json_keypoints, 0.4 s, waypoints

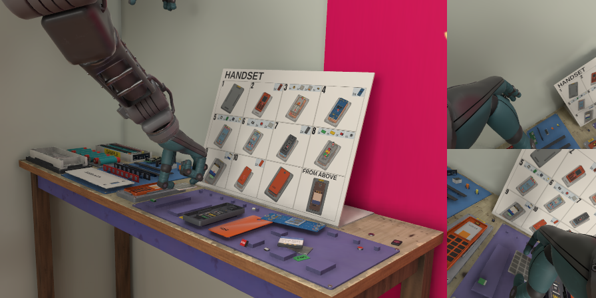R 242 -261 39, 1 7 -100, 100 -8 0, 26, tips 16 19 107, 17 74 108, 7 45 63, -10 43 56. L 340 -21 445, 0 0 -100, -100 0 0, 96, tips 15 12 123, 21 -106 124, 4 -106 125, -13 -107 122. Base. Camera -343 -997 296, 68 71 -18, 73 -69 2
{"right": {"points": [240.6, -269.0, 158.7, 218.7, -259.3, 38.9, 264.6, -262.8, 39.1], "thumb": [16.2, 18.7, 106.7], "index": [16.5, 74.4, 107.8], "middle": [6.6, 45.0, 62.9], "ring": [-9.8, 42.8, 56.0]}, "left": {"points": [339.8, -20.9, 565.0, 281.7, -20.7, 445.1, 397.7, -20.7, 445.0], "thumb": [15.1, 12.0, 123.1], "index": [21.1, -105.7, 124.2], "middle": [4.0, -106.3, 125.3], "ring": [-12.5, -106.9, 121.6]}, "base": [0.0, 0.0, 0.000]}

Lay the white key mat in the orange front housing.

{"right": {"points": [231.7, -166.6, 147.7, 217.4, -156.2, 28.0, 248.1, -157.1, 28.2], "thumb": [16.3, 23.7, 105.4], "index": [17.3, 68.6, 106.3], "middle": [6.6, 45.1, 63.0], "ring": [-9.8, 41.9, 56.5]}, "left": {"points": [340.0, -20.9, 565.4, 282.0, -20.8, 445.4, 398.0, -20.8, 445.4]}, "base": [-0.1, 0.0, 0.000]}
